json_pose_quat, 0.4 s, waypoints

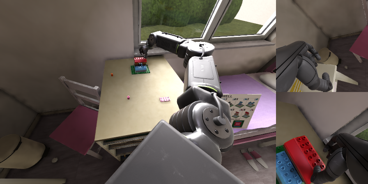R 589 -596 932, 11 -3 -99, 96 -24 12, 24, tips 15 13 92, 13 63 91, 5 36 62, -8 34 55, -18 33 50. L 502 377 988, 0 -1 -100, -100 -10 0, 22, tips 14 -16 90, 13 -63 92, 5 -37 63, -8 -34 55, -18 -33 50. Base. Head -45 48. Camera 109 -57 1292, 47 -48 -74, -71 -71 0
{"right": {"position": [0.589, -0.596, 0.932], "rotation": [0.047, 0.786, 0.616, 0.034], "gripper": 0.024, "thumb": [0.015, 0.013, 0.092], "index": [0.013, 0.063, 0.091], "middle": [0.005, 0.036, 0.062], "ring": [-0.008, 0.034, 0.055], "little": [-0.018, 0.033, 0.050]}, "left": {"position": [0.502, 0.377, 0.988], "rotation": [0.004, 0.741, -0.672, 0.001], "gripper": 0.022, "thumb": [0.014, -0.016, 0.090], "index": [0.013, -0.063, 0.092], "middle": [0.005, -0.037, 0.063], "ring": [-0.008, -0.034, 0.055], "little": [-0.018, -0.033, 0.050]}, "base": [0.000, 0.000, 0.000], "head": [-0.788, 0.830]}

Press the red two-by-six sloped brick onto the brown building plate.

{"right": {"position": [0.597, -0.581, 0.932], "rotation": [0.044, 0.753, 0.655, 0.041], "gripper": 0.017, "thumb": [0.014, 0.019, 0.091], "index": [0.014, 0.058, 0.091], "middle": [0.005, 0.037, 0.061]}, "left": {"position": [0.502, 0.377, 0.987], "thumb": [0.014, -0.015, 0.090], "middle": [0.006, -0.037, 0.062], "little": [-0.018, -0.033, 0.049]}, "head": [-0.787, 0.830]}
